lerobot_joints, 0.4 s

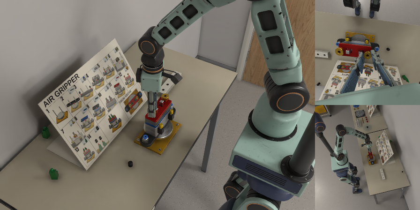R joints -29 19 -17 123 9 39 163, 411 93 188, 0 0 -100, -38 92 0, 25. Torso joints 436. Base. Camera -3 801 1054, 34 -61 -72, -87 -50 1
{"j1.pos": -28.8, "j2.pos": 19.5, "j3.pos": -17.3, "j4.pos": 122.8, "j5.pos": 9.4, "j6.pos": 39.0, "j7.pos": 162.8, "grip.pos": 18, "t1.pos": 435.8, "forward.pos": 0.0, "left.pos": 0.0, "turn_left.pos": 0.0}

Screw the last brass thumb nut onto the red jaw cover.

{"j1.pos": -50.5, "j2.pos": 24.2, "j3.pos": -42.7, "j4.pos": 123.2, "j5.pos": 25.0, "j6.pos": 41.3, "j7.pos": 172.3, "grip.pos": 11, "t1.pos": 436.0, "forward.pos": 0.0, "left.pos": 0.0, "turn_left.pos": 0.0}
